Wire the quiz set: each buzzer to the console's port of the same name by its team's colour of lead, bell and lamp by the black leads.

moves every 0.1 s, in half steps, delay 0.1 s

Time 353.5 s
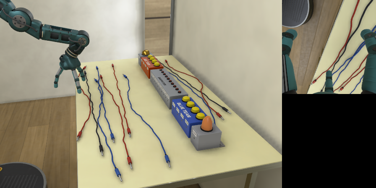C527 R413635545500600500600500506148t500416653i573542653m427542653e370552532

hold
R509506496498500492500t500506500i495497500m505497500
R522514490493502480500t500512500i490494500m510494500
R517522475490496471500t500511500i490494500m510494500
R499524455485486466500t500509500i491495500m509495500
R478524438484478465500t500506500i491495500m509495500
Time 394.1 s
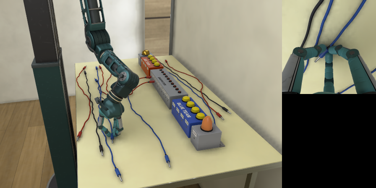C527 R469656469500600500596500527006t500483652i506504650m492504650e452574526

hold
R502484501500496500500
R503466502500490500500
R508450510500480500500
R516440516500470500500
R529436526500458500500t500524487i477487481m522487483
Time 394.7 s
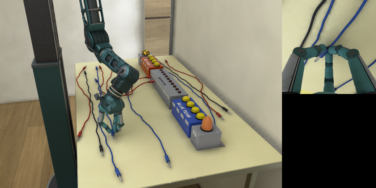C527 R470648471500600499593500537005t500483652i506504650m492504650e449575531

R541442536500448500500t500526485i474485478m525486480
R550456546500442500500t500529482i471483474m527484476
R555468549500440500500t500530481i470483472m529483474
R558480551498440499500
R561488550499440497500
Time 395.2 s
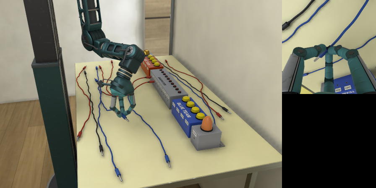C527 R482635481500600499565501576004t500483652i505503650m493504650e443576539

R563496551501440498500
R564500552501440498500t500528483i473485476m526485477
R564508552501440498500t500529482i473484475m527484476
R567514552501440498500t500531481i471483473m528484474
R569524548501440498500
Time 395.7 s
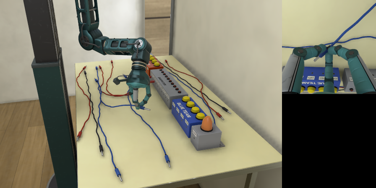C527 R499635495501600499515501599004t500483652i505503650m493504650e441576541

R568530545499442497500
R563538540499448497500
R554540530501456498500
R543540521502468497500
R530534513502478497500
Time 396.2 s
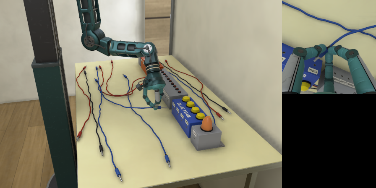C527 R515644505502600500469501595004t500483652i505503650m493504650e446576540

R516520505501488498500
Rt500528483i473485476m526485477
R500500500t500523487i479488483m520488484
Rt500523488i480488484
R500500500
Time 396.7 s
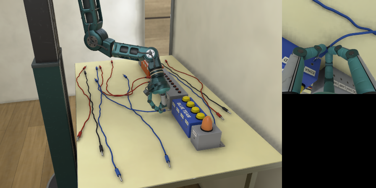C527 R518648506503600501462501593004t500483652i505503650m493504650e447576539

R506500501500498496500
R511500502501494491500
R513500501502494492500
R515500502
R517500503
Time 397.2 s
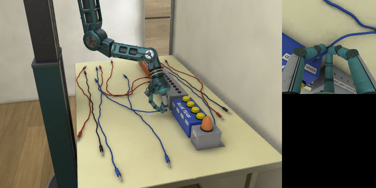C527 R521648506508600502459502591005t500483653i505503650m493504650e447576539

R514500504
R510500503
hold
hold
hold
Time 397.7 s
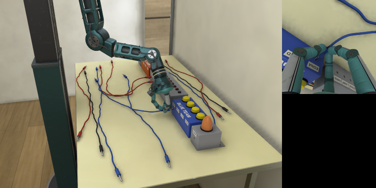C527 R523648507508600502459502591005t500483653i505503650m493504650e449576539

R506500501502500492500
R511500502503500483500
R513498501505500480500
R519496504505500480500t500526485i476486480m523487481
R526494504504500477500t500529482i473485476m526485477
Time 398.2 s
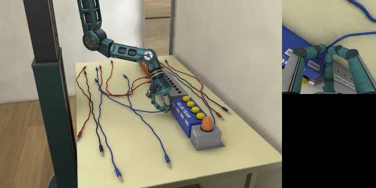C527 R524648507518598505460503591005t500482653i505503650m493504650e445576540

R530492504505500475500t500532480i471483473m528484474
R531492502505500480500
R538488502503500483500
R546488504
R551486505
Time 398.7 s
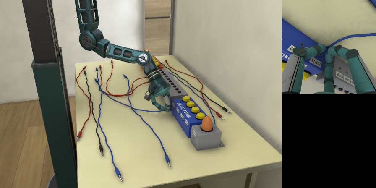C527 R527648508530595507461505592004t500482653i505503649m493504649e444576540

R540492503499500497500
R536490503499500497500
R536492503499498497500
R533496503
R527496502499500495500
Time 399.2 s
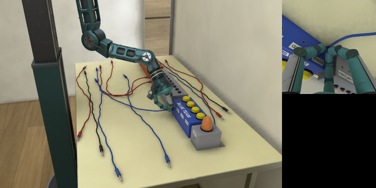C527 R528648508526596507460504591004t500482653i505503650m494504649e446576539

R520498502
R512500500
R505502499
R505502499
hold
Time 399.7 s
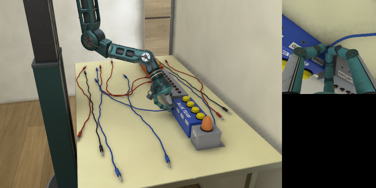C527 R528648508528596506460506592004t500482653i505503649m493504649e444576540

hold
R503500499t500529482i474485477m525485478
R500500500500500500500t500517491i488493490m512493491
R497500501t500502498i507504501m495503501
R494500499t500496500i514508503m488507503
R489496498t500496500i516509504m487507504
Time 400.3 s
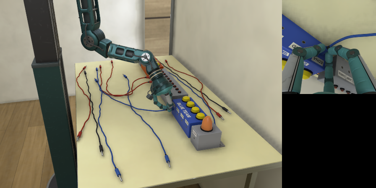C527 R528648508528596506460506592010t500481652i508505649m490506650e443576540

R485488498500502500500i515509504m491505503
R480472495501504498500i506504502
R474456489503508499500i501500500
R477434480505516496500t500501500i498499500
R487416471507524492500
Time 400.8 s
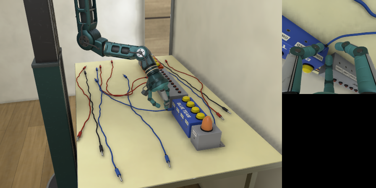C527 R522638506530595506466505594028t500478653i521512653m481511653e438576542

R505412464509532489500i498499500
R526420460510538487500
R539436462508538486500
R540450468507534488500
R532466477506528490500
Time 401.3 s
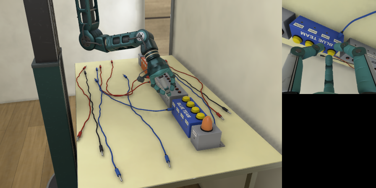C527 R527620497541591502494500600026t500479653i519511653m481511653e442576541

R524476484503524490500
R511488493500514496500
R504496498
R500500500500500500500
hold
hold
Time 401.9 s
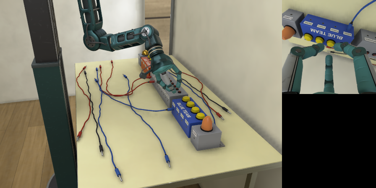C527 R532616494546589498508498600026t500479653i519511653m481511653e447576538

B499500505
B497500514
B494500526
R499500502 B492500536
B489500546
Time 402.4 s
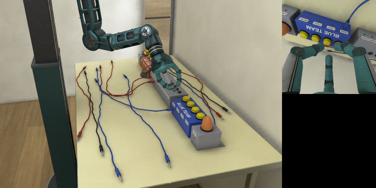C527 R532616499546589501503497600026t500479653i519511653m481511653e446576539

R499500502 B488499554
B486499562
B484499568
B483499573
B482499578
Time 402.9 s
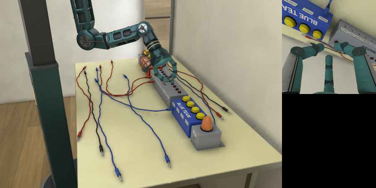C527 R531616521544589510482498598026t500479653i519511653m481511653e438576542

R499498502 B482499582
B481498584
R500500500 B481498584
B481498581
B482499579
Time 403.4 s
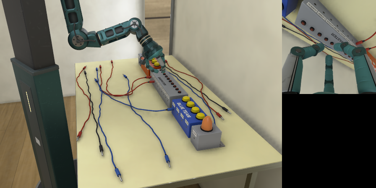C527 R519616554539589524451498587026t500479653i519511653m481511653e425576543

B482499576
B483499571
B485499565
B487499558
B489499549
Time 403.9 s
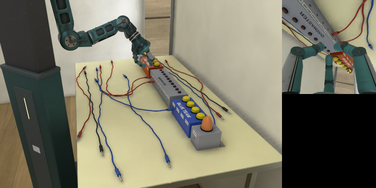C527 R504616574532589533431498572026t500479653i519511653m481511653e415576540

B491499540
R503500499 B493499530
B496499520
B498500509
R501500498 B497500497
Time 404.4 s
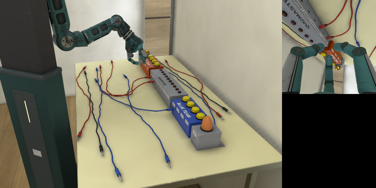C527 R497616581528589536424498565026t500479653i519511653m481511653e412576539

B490500483
B482500467
R499498495 B473501452
B467501440
R500498493 B461502431
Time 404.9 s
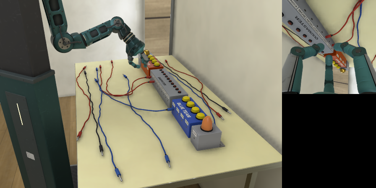C527 R500616560532589532432498574026t500479653i519511653m481511653e410576528

B458503424
R500500500 B456503420
B456503421
B457503424
R498498499500502500500 B460503429
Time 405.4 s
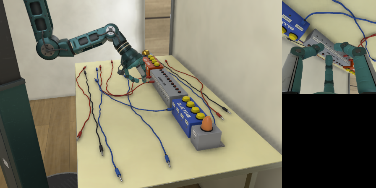C527 R496616511540589523455497589026t500479653i519511653m481511653e401576505

B465502438
R501500503 B471502450
B479501463
R503502507 B487501478
R503502507 B497501490
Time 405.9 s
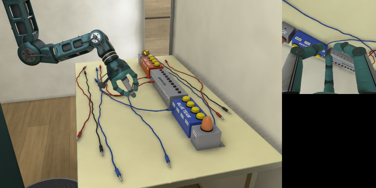C527 R487616482543589516471497596026t500479653i519511653m481511653e393576493

R503502507 B509501490
B523500478
R505502503 B537500462
R506504501 B548498449
B557498439
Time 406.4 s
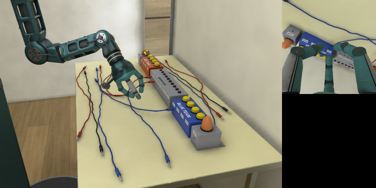C527 R498616479545589511480497598026t500479653i519511653m481511653e405576498

B562497433
B563497434
B560497435
R499500497 B553497442
B544498451
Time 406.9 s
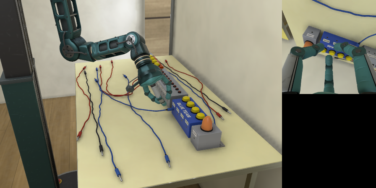C527 R523616465546589501503497600026t500479653i519511653m481511653e435576504

B532499466
B518499482
R493496500
R492496502
R495496501
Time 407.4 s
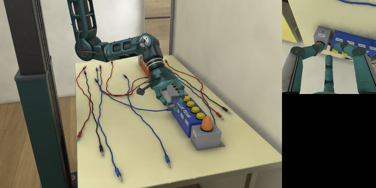C527 R528616459546589498510497599026t500479653i519511653m481511653e444576505

hold
R504502500500498500500
hold
hold
hold
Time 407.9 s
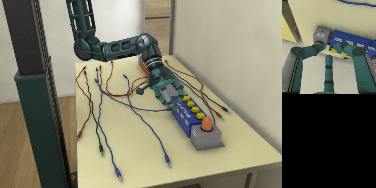C527 R529616460546589498509497600026t500479653i519511653m481511653e444576505

hold
R475488504504508505500 B500500500
R450482505507518511500
R419494510507530516500
R396510515507540516500
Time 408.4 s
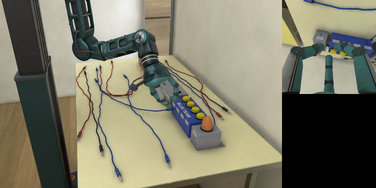C527 R519614461540592497521495598026t500479653i519511653m481511653e440576506

R380524517507546516500
R378530518507550516500
R378534518507552516500
R379536516508552514500
R380536515508554514500
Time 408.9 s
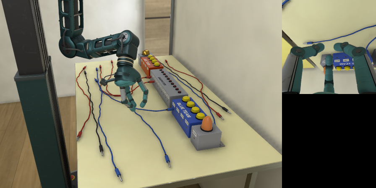C527 R486622465524596488562494578026t500479653i519511653m481511653e424575514

R379538516510554515500
R379538516511556513500
R379538516512556512500
R380540515512558512500
R385544513514558511500
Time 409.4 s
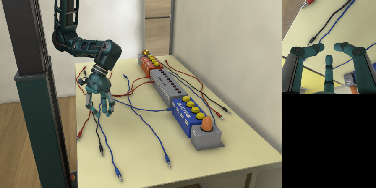C527 R454632469508599490593496538026t500479653i519511653m481511653e417571527

R401544511514554508500
R419542508512548507500
R441540505510540506500
R464536502509530505500
R481522500505516503500
